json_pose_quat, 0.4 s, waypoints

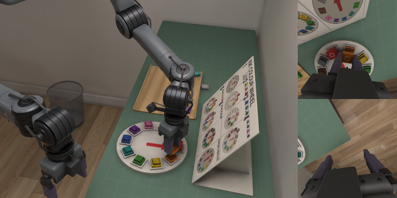R 349 -259 957, 0 0 -100, 0 -100 0, 94. L 473 91 865, 0 0 -100, -20 -98 0, 31. Base. Camera 790 -589 1641, -41 68 -61, 85 53 2
{"right": {"position": [0.349, -0.259, 0.957], "rotation": [0.001, 1.000, 0.000, 0.000], "gripper": 0.094}, "left": {"position": [0.473, 0.091, 0.865], "rotation": [0.001, -0.995, 0.102, 0.001], "gripper": 0.031}, "base": [0.000, 0.000, 0.000]}

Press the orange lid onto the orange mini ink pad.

{"right": {"rotation": [0.000, 1.000, 0.000, 0.000]}, "left": {"position": [0.476, 0.083, 0.860], "rotation": [-0.001, -0.992, 0.123, 0.000], "gripper": 0.020}}
